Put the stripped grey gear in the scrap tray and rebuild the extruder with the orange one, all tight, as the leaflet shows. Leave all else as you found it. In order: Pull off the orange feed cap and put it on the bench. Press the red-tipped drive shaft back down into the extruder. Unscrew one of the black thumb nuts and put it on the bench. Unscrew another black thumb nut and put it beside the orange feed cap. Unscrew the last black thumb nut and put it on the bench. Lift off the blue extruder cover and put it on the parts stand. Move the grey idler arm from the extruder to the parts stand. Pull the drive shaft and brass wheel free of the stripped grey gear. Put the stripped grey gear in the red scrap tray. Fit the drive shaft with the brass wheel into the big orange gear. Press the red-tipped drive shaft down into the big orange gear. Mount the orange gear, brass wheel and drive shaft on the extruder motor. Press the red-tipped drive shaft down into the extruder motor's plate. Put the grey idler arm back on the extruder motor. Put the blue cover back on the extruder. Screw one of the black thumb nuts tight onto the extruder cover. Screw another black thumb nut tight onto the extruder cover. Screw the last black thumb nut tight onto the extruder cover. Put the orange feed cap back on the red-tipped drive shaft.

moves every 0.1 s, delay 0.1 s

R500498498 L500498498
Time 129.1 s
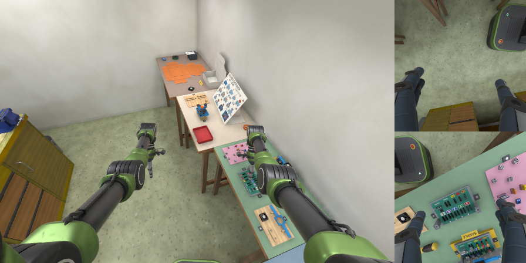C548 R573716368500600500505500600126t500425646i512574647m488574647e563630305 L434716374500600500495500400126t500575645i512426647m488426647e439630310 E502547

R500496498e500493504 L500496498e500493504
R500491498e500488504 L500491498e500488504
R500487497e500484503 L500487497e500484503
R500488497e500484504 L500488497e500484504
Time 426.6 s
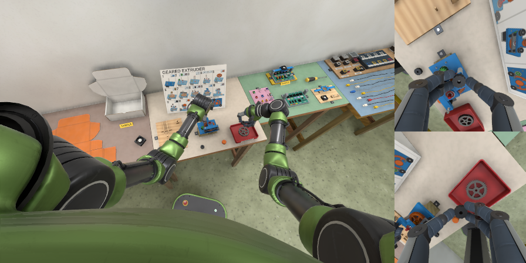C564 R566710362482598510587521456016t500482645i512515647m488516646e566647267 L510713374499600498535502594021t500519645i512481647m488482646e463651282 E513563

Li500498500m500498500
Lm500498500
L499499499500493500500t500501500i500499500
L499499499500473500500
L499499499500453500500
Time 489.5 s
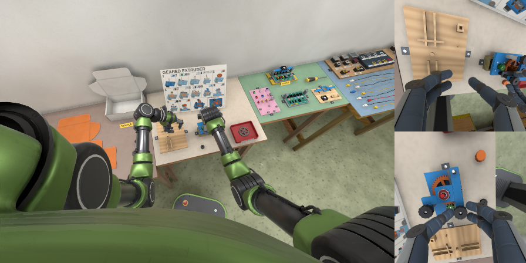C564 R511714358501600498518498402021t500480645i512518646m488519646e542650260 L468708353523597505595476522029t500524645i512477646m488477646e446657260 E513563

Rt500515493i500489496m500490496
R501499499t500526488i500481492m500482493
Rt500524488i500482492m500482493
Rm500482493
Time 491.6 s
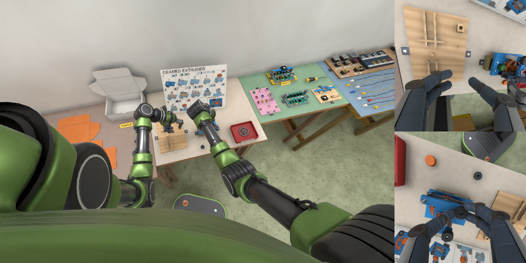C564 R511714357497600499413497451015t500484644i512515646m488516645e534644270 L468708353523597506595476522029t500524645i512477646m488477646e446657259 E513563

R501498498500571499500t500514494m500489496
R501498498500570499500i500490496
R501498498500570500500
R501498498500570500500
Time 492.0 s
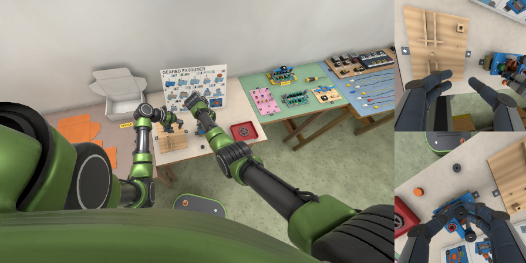C564 R511714357498600502407497538015t500484644i512515646m488516645e529631287 L468708353523597506595476522029t500524645i512477646m488477646e446657260 E513563

R501498498500571500500
R501498497499571500500
R501498497499571501500
R501498498500571501500
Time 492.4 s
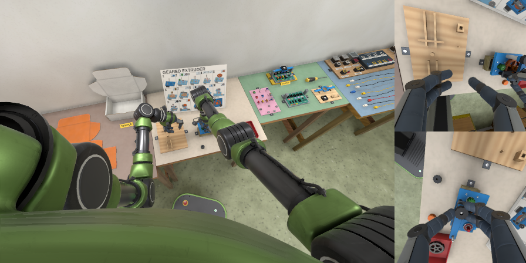C564 R511714357500600503463497593015t500484644i512515646m488516646e530621296 L468708353524597506595476522029t500524645i512477646m488477646e446657259 E513563

R501498498500571501500
R501498498501571501500
R501498498501571502500
R500498499501571502500
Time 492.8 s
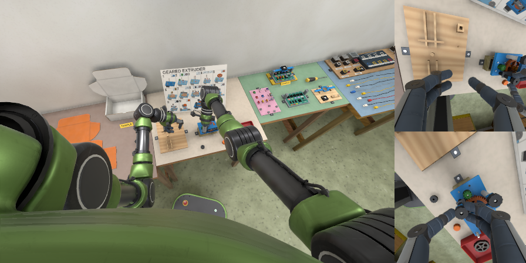C564 R511714356503600503541496591015t500484644i512515646m488516646e537629291 L468708353524597506595476522029t500524645i512477646m488477646e446657259 E513563

R500498499501571502500
R500499499501571502500
R500499499501571501500
R501499499501572501500i500489495m500488495
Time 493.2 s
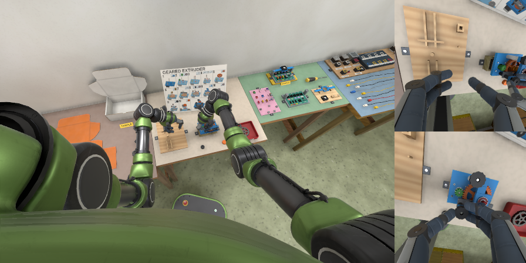C564 R511714357504600501594496534015t500484644i512515646m488516646e543640279 L468708353524597505595476522029t500524645i512477646m488477646e446657259 E513563

R501498499501572501500
R501498500502572501500
R501498500502571501500
R501498500503570501500t500515494i500488496m500487495
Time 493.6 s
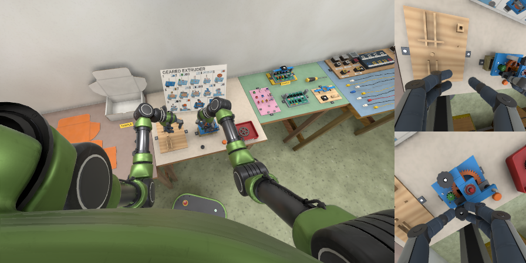C564 R511714357504600497590495456015t500484644i512515645m488516645e545648267 L468708353524597505595476522029t500524645i512477646m488477646e446657259 E513563

R501498500503567501500t500514495i500490497m500489496
R501498500503552501500t500506498i500496498m500495498
R500498500503531500500t500499500i500501500m500501500
R500498500502514500500t500498500i500502500m500502500
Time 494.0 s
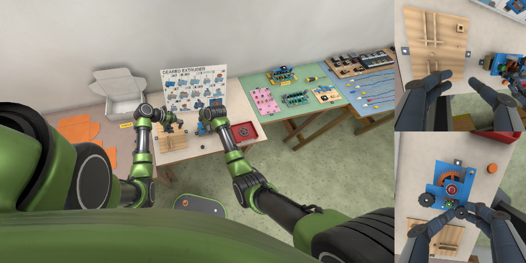C564 R511714357501600497546496412017t500483644i512516646m488517646e544650261 L468708353523597506595476522029t500524645i512477646m488477646e446657260 E513563

Rt500498500i500503500m500503500
hold
hold
Rt500500499
hold
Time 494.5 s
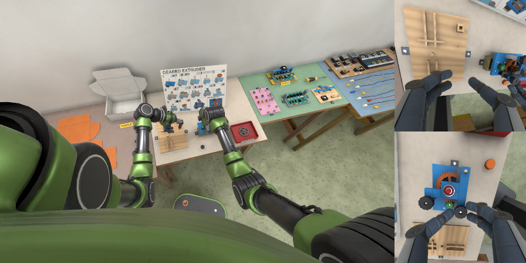C564 R511713358501600497543497410022t500480645i512519646m488519646e544650260 L468708353523597506595476522029t500524645i512477646m488477646e446657260 E513563

hold
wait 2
R500500499
hold
hold
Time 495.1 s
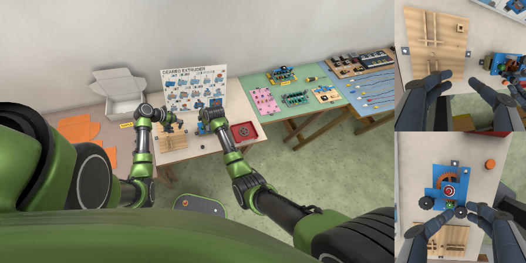C564 R511714358501600498543497410022t500480644i512519646m488519646e544650260 L468708353523597506595476522029t500524645i512477646m488477646e446657260 E513563

hold
R501499498500479500500
R501498498500457500500t500499501i500502500m500501500
R500498498500439500500t500498501m500502500
R499498499500433501500t500498501
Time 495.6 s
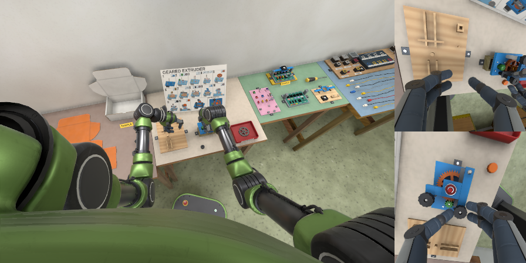C564 R511714357502600497559496419023t500479644i512519646m488520646e544650262 L468708353524597506595476522029t500524645i512477646m488477646e446657260 E513563

R499498499500430501500t500499501
R500498499500430501500
R500498499500429501500i500501501m500500501
R500498499500429501500m500501501
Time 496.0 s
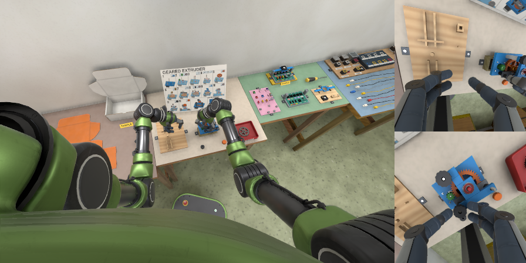C564 R511713357504600499598496483026t500477645i512521646m488521646e544646270 L468708353523597506595476522029t500524645i512477646m488477646e446657260 E513563

R500498499500429501500
R500498498499430501500
R501498498499430500500
R501498498499430500500
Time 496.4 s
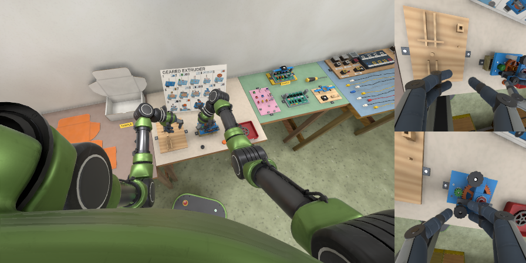C564 R511713357503600502580496559027t500477646i512522647m488522647e542637284 L468708353523597506595476522029t500524645i512477646m488477646e446657260 E513563

R501498497499430500500
R501498497499430500500
R501498497499430500500
R501498497499429500500
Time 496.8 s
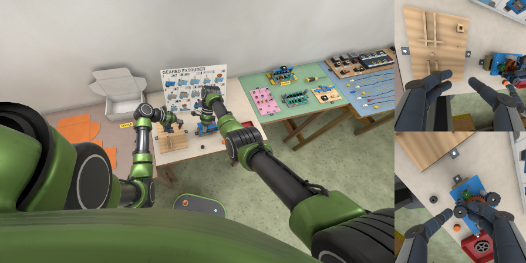C564 R511714357501600503514496599027t500477646i512522647m488522647e535625295 L468708353523597506595476522029t500524645i512477646m488477646e446657259 E513563

R501498498499429500500
R502498498500429499500
R502498498500430499500
R502499498500430499500
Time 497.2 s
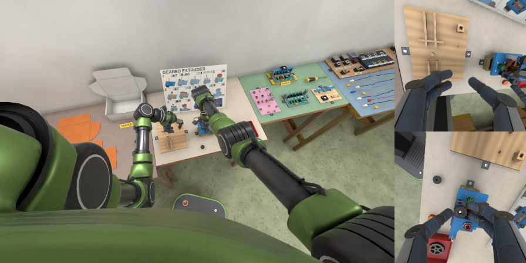C564 R511713357498600502438497578027t500477646i512522647m488522647e529623294 L468708353524597506595476522029t500524645i512477646m488477646e446657259 E513563

R502498498500430499500
R501499498500430499500
R502499498500430499500
R501499499500429499500
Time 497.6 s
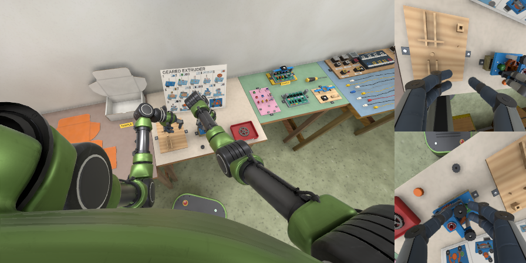C564 R511713357497600500400497500027t500477646i512522647m488522647e531638279 L468708353524597506595476522029t500524645i512477646m488477646e446657260 E513563

R501499499501429500500
R501499499501429500500
R501499499501430500500
R501500499501430500500
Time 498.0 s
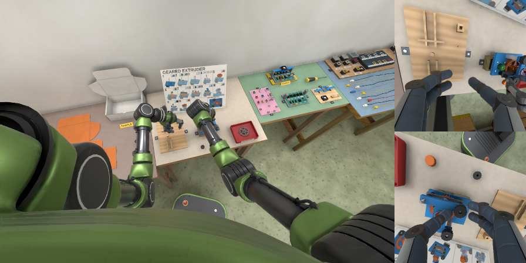C564 R511713357497600497424496435027t500477646i512522647m488522647e535645269 L468708353524597506595476522029t500524645i512477646m488477646e446657260 E513563

R501500499501431500500
R501500500501433500500t500503500i500497500m500497500
R501500501502449500500t500505500i500495500m500495500
R501500501502469500500t500505500i500495500m500495500
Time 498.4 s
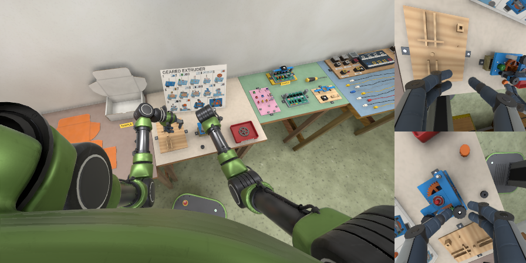C564 R511713357500600496493496400027t500478646i512521647m488522647e541650261 L468708353524597506595476522029t500524645i512477646m488477646e446657260 E513563

Rt500505498i500496499m500496499
Rt500515494i500489496m500489496
Rt500512495i500491496m500491496
Rm500491497
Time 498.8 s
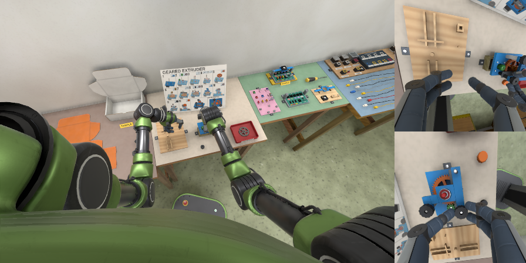C564 R511714358501600498520498402016t500483644i512516646m488517646e542650260 L468708353523597506595476522029t500524645i512477646m488477646e446657260 E513563

Rt500512495i500491497m500490497
Rt500513494i500490496m500490496
Rt500514494i500489496m500489496
hold
R501498498500508500500t500514494m500488496
R501498498500527500500
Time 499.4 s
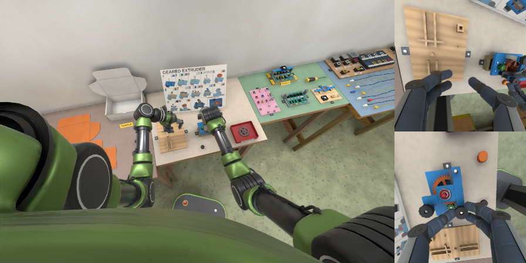C564 R511714358501600498520497402015t500484644i512516646m488516646e542650260 L468708353524597506595476522029t500524645i512477646m488477646e446657260 E513563

R501498498500547500500
R501498498500562500500
R501498499501568500500
R501498499501570500500
